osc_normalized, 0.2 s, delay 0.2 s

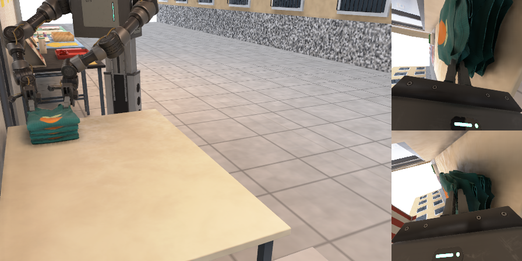R 715 -90 84, 75 55 -38, -30 -22 -93, 7. L 629 27 83, 86 34 -37, -35 -14 -93, 7. Base. Camera 2044 908 583, -92 -17 -36, -19 98 1

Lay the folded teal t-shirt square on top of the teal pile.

[0.000, -0.002, 0.000, 0.000, 0.000, 0.000, 0.56, 0.000, 0.000, 0.000, 0.000, 0.000, 0.000, 0.55, 0.000, 0.000, 0.000]
